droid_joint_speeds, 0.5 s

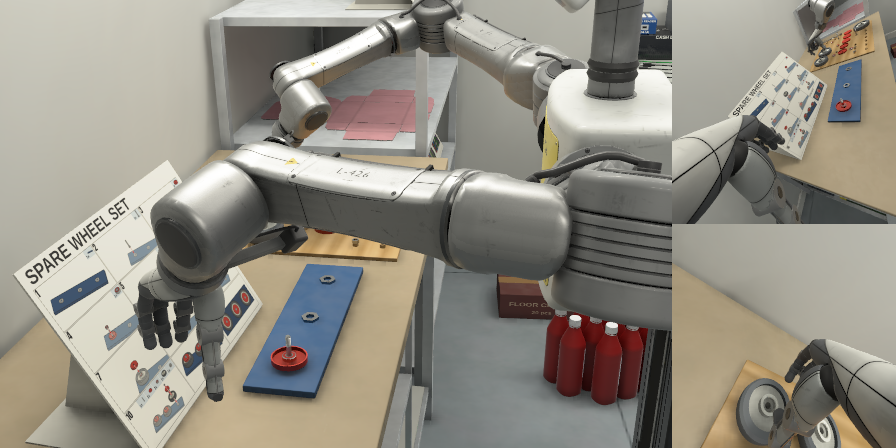R joints 86 74 -93 96 -115 51 -115, 675 -329 85, 2 0 -100, 98 -18 2, 26, tips 15 22 122, 17 80 124, 7 47 80, -11 43 71. L joints 54 112 -48 120 124 -51 -23, 501 442 231, 0 0 -100, -71 70 0, 104, tips 9 10 133, 25 -112 135, 6 -113 135, -11 -113 131. Torso joints 654. Base. Camera 190 1121 708, 20 -89 -41, -98 -20 -4

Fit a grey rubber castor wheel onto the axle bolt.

[-0.02, 0.00, 0.00, -0.01, -0.01, -0.02, 0.00, 0.75, 0.000, 0.000, 0.000, 0.000, 0.000, 0.000, 0.000, 0.000, 0.000, 0.000, 0.000, 0.000, 0.00, 0.00, 0.00, 0.00, 0.00, 0.00, 0.00, 0.00, 0.000, 0.000, 0.000, 0.000, 0.000, 0.000, 0.000, 0.000, 0.000, 0.000, 0.000, 0.000, 0.000, 0.000, 0.000, 0.000]
